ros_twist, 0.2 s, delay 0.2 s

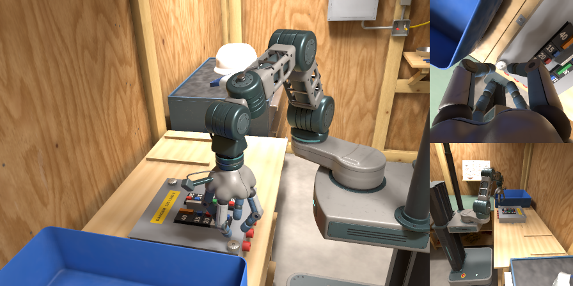R 361 316 154, 0 1 -100, -15 -99 -1, 40, tips 0 -29 157, 29 0 158, 0 30 158, -30 0 158. Base. Camera 202 930 704, 26 -84 -47, -96 -26 -6

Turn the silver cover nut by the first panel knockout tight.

twist: {linear: {x: 0.001, y: 0.000, z: 0.090}, angular: {x: 0.00, y: 0.00, z: 0.00}}
gripper: {position: 0.040}
thumb: {thumb_x: 0.000, thumb_y: 0.000, thumb_z: 0.000}
index: {index_x: 0.000, index_y: 0.000, index_z: 0.000}
middle: {middle_x: 0.000, middle_y: 0.000, middle_z: 0.000}
ring: {ring_x: 0.000, ring_y: 0.000, ring_z: 0.000}
cmd_vel: {linear: {x: 0.000, y: 0.000}, angular: {z: 0.00}}
